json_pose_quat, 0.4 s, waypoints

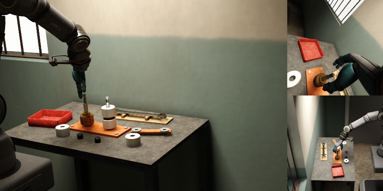R 494 51 926, 0 -1 -100, 82 57 -1, 56, tips 12 5 105, 20 73 105, 5 74 105. Base. Camera -609 -860 1319, 82 50 -28, 51 -86 -6
{"arm": {"position": [0.494, 0.051, 0.926], "rotation": [0.000, 0.463, 0.886, -0.003], "gripper": 0.056, "thumb": [0.012, 0.005, 0.105], "index": [0.020, 0.073, 0.105], "middle": [0.005, 0.074, 0.105]}, "base": [0.000, 0.000, 0.000]}

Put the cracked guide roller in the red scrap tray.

{"arm": {"position": [0.506, 0.046, 0.848], "rotation": [0.000, 0.503, 0.864, -0.003], "thumb": [0.012, 0.004, 0.105], "middle": [0.005, 0.074, 0.106]}}
